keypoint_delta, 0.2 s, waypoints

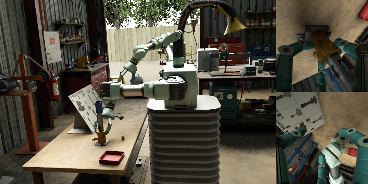R -125 327 1764, -54 84 -9, 50 23 -83, 81, tips 0 -49 147, 42 24 147, -42 24 147. L -246 586 1501, -26 82 -51, 58 -29 -76, 54, tips 0 39 147, 24 -14 144, -32 -21 147. Base. Camera 653, -1 22 97, 100 5 0

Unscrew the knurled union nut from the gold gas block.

R500500500498499504502501496t500500500i500500500m500500500 L503500499484502510503495492t500499500i502499501m501501500 B500500500
